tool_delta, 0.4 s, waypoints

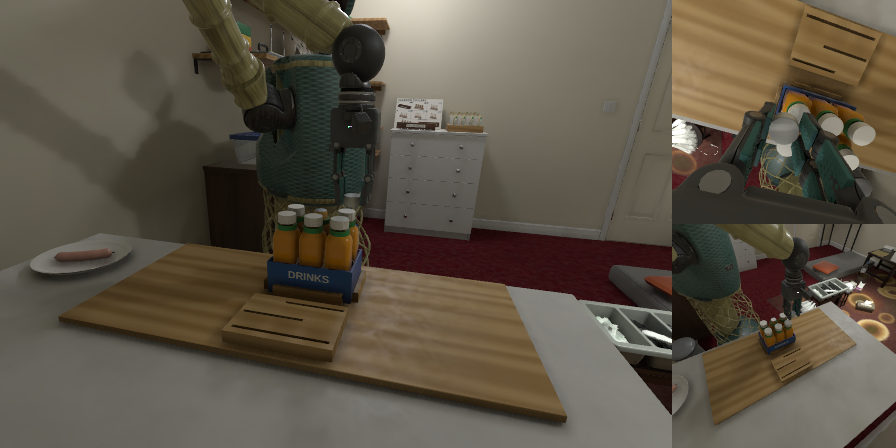R 36 147 621, 1 100 -1, -97 1 23, 32. Camera 373, 1 32 95, 100 -3 0

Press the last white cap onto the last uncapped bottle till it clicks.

R457570495499499500469
